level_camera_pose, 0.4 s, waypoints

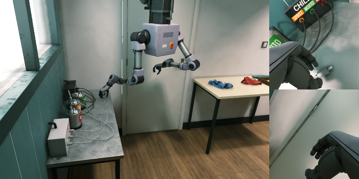R 264 677 2162, -21 95 24, -71 -32 63, 34, tips 15 22 124, 23 72 125, 5 71 125, -11 40 66, -27 37 60. L -285 844 1829, 5 100 3, 98 -5 19, 28, tips 15 -25 124, 22 -69 125, 5 -68 125, -11 -40 66, -27 -38 59. Base. Camera 878, 1 38 92, 100 -3 0
R566669791479595524429468563034t500500500i500500500m500500500r500500500l500500500 L429711707505600503598495519028t500500500i500500500m500500500r500500500l500500500 B500500500

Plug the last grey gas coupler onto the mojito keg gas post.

R566669791479595524429468563035 L429716707504600503598495518008t500490497i499506499m500506498r500500498l500501499
